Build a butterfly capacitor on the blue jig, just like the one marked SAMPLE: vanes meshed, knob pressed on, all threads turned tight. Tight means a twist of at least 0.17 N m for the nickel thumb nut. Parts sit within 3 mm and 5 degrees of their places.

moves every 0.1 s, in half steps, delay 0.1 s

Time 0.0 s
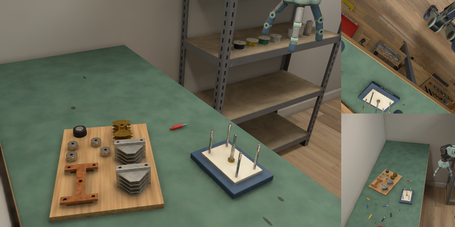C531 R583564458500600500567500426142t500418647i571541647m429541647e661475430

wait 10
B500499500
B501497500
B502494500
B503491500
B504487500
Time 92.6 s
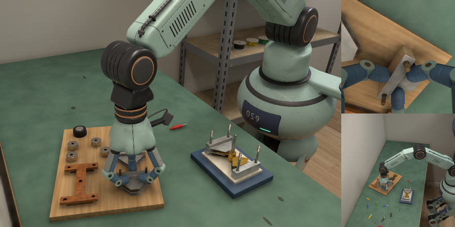C531 R484617374501600496518496402023t500481633i517509633m483509633e537515433

Rt500498500i495497500m505498500
Ri501500500m505497500
Rm505497500
Rt500501499i499499499m501499499
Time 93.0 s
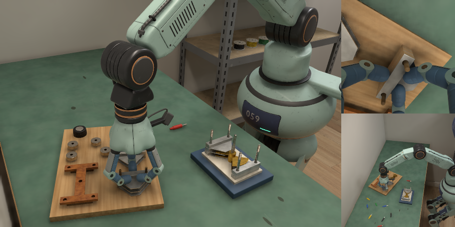C531 R484617374501600496518496402018t500479633i513508633m488508633e537515433

Rt500504498i495497497m502498497
Rt500506498i492495496m504497496
Rt500505498
R500490500i496497498
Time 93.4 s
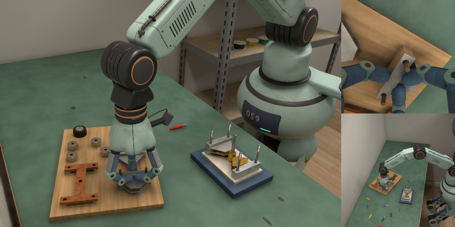C531 R484618374501600496518496402013t500481632i510507631m490507631e537515433

R500472500t500505498i498497499
R502448502500506500500m502496498
R509426502500514500500i499496499
R521420504500538500500
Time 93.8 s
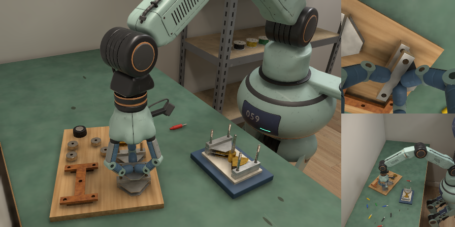C531 R484609375501600496515496401012t500481633i509507631m491507631e539512434

R538432507500568500500
R559452509500592500500
R576480514502604500500m500496499
R588494516502610498500
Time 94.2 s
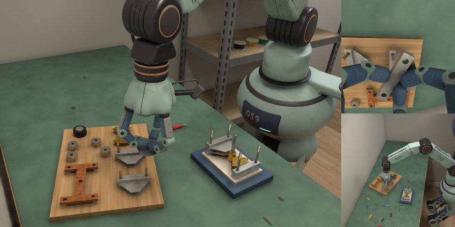C531 R494597376498600496461495408012t500481633i509507632m491507631e547501439

R595498517500610498500
R597500518500612498500
R597500520502614500500i498497498m502497498
R597500518502612500500
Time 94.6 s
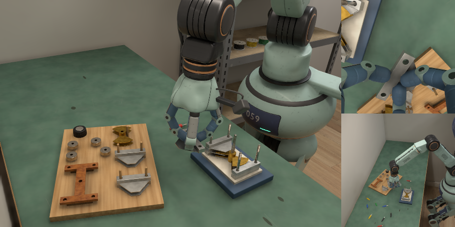C531 R515597380496600498406495467012t500481633i509507632m491507631e557491444

R597500518500612498500
R591500518500612498500
R580500515500612498500
R563504513500600498500
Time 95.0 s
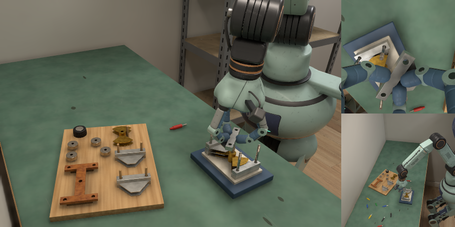C531 R535596383496600502413495549012t500481633i508507631m491507631e566485447

R544512508502578498500
R525518505502552500500
R511522502500524500500
R502518500500506498500
